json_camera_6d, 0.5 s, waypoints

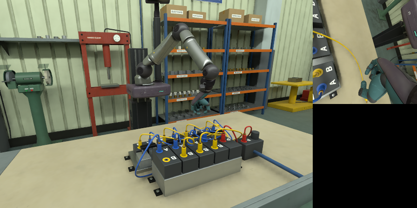R 256 59 899, 41 89 20, -75 21 63, 10, tips 17 29 107, 17 65 108, 6 44 74, -10 40 66, -21 40 59. Base. Camera 1212, -3 -97 -25
{"arm": {"position": [0.256, 0.059, 0.899], "rotation": [-0.517, 0.402, -0.755, -0.753, 0.206, 0.625], "gripper": 0.010, "thumb": [0.017, 0.029, 0.107], "index": [0.017, 0.065, 0.108], "middle": [0.006, 0.044, 0.074], "ring": [-0.010, 0.040, 0.066], "little": [-0.021, 0.040, 0.059]}, "base": [0.000, 0.000, 0.000]}

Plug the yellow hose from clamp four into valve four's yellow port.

{"arm": {"position": [0.348, 0.059, 0.968], "rotation": [-0.682, 0.693, -0.232, -0.432, -0.127, 0.893], "gripper": 0.009, "thumb": [0.017, 0.030, 0.107], "index": [0.017, 0.064, 0.108], "middle": [0.007, 0.044, 0.074], "ring": [-0.010, 0.040, 0.066], "little": [-0.022, 0.040, 0.059]}, "base": [0.000, 0.000, 0.000]}
